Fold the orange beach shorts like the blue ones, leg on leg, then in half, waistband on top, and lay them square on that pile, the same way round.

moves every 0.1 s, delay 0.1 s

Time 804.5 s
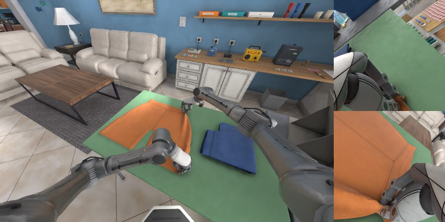C544 R538656411500600500409500542000t518547634i529559634m507559636r489554632e589589322 L518656303500600501407500536000t517462635i526446636m505446636r489448632e416630289

Rt505536480i494482492 Lt505459480i492523488
Rt505536480i497481491 Lt505459480m501513493
R501500499t505536480 L499499499t505459480
R500498499t505536480 L499494499t505459480
R500495500t505536480m499487494 L499489500t506459479m496514492
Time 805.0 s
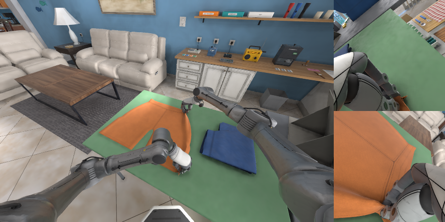C544 R537656411500600500409500542000t518547634i521561635m506558636r489554632e589589322 L518656303500600501407500536000t517461635i527446636m509446637r489449632e416630289

R499491500t505536480i501479491 L498485500t506459479
R499488500t505536480 L497482500499500500500t506459480
R498488499t505536480 L497481500t506459480
R498488499500501500500t505536480 L497480500t506459480
R497488500t505536480 L496480501500499501500t506459480
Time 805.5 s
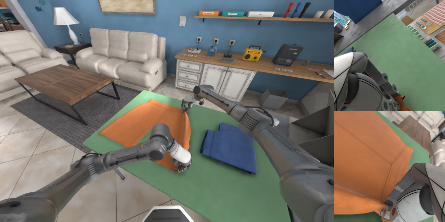C544 R537652411500600500409500542000t518547634i518562635m505557636r489554632e590587322 L517648303500600500407500536000t517461635i527446636m508445637r489449632e416627292

R497487500t505536480 L496480501t506459480m497515492
R497487500t505536480 L495480501t506459480
R496488501t505536480 L494480502t506459479
R496489501t505536480 L494481502t506459479e498493507
R496490500t505536480 L493483502t506459479e499494506
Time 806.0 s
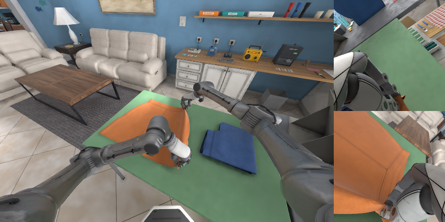C544 R536646412500600500410500543000t518547634i518562635m505557636r489554632e591585322 L514638304499600500406499535000t517461635i527446636m507445637r489449632e415622298

R497490500t505536480 L494484502t506459479
R497492500t505536480 L495487501t506459479
R497493500t505536480 L496490501t506459479
Rt505536480 L497493500t506459479
R499497499t505536480 Lt506459479
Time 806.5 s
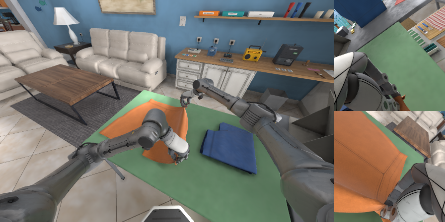C544 R534642413500600500410500543000t518547634i518562635m505557636r489554632e590583323 L511630305499600500407499535000t517461635i527446636m507445637r489449632e414619300

Rt505536480 Lt506459479
Rt505536480 Lt506459479
Rt505536480 Lt506459479
Rt505536480 Lt506459479
Rt505536480 Lt506459479
Rt505536480 Lt506459479
Rt505536480 L500500498t506459479
Rt505536480 Lt506459479
Rt505536480 Lt506459479
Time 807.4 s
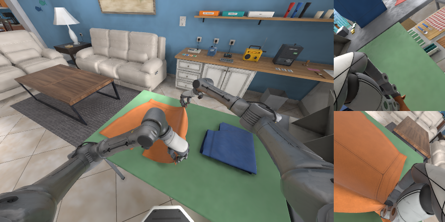C544 R534641413500600500410500543000t518547634i518562635m505557636r489554632e590583323 L511630305499600500407499535000t517461635i527446636m507445637r489449632e414619301

Rt505536480 Lt506459479
R499497499t505536480 L499497500t506459479
R497495500t505536480 L496492501t506459479
R496492500t505536480 L493487502t506459479
R495490500t505536480 L491485503500500499500t506459479
R493489501t505536480 L489483504t506459479
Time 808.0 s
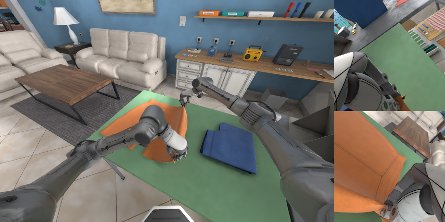C544 R533640413500600500409500543000t518547634i518562635m505557636r489554632e590582324 L510626306500600500407500535000t517461635i527446636m507445637r489449632e413617302

R492489502t505536480 L487481504t506459479
R491488502t505536480 L486480505t506459479
R491487502t505536480 L485480506t506459479
R491488503500499500500t505536480 L484481506t506459479
R490489503t505536480 L483482507t506459479e489489503
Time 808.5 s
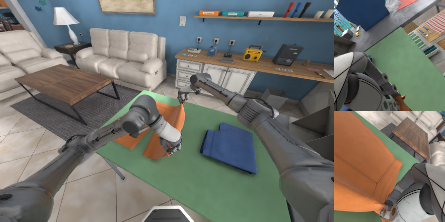C544 R529634415500600500409500542000t518547634i518562635m505557636r489554632e587579326 L502617309500600500407500535000t517461635i527446636m507445637r489449632e408611305

R490489503t505536480 L483483507t506459479
R490489503t505536480 L483484507t506459479
R490491503t505536480 L483484507t506459479
R490491503t505536480 L484486507t506459479
R492493502t505536480 L486489506t506459479
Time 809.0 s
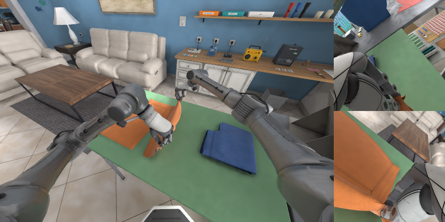C544 R523629417500600500409500542000t518547634i518562635m505557636r489554632e582576328 L493608314500600500407500535000t517461635i527446636m507445637r489449632e401605306

R493494502t505536480 L488491505t506459479
R495495501t505536480 L491493503t506459479
Rt505536480 Lt506459479
Rt505536480 L499498499t506459479
Rt505536480 Lt506459479
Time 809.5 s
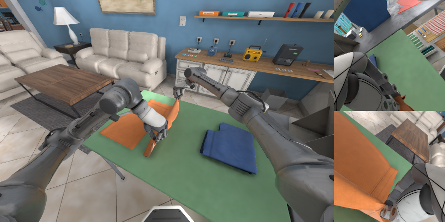C544 R521627419500600500409500542000t518547634i518562635m505557636r489554632e578574329 L489605316500600500407500535000t517461635i527446636m507445637r489449632e397601306

Rt505536480 Lt506459479
Rt505536480 Lt506459479
Rt505536480 Lt506459479
Rt505536480 Lt506459479
Rt505536480 Lt506459479
Rt505536480 Lt506459479
Rt505536480 Lt506459479 B500501499
Rt505536480 Lt506459479 B501507497
Rt505536480 Lt506459479 B504517493
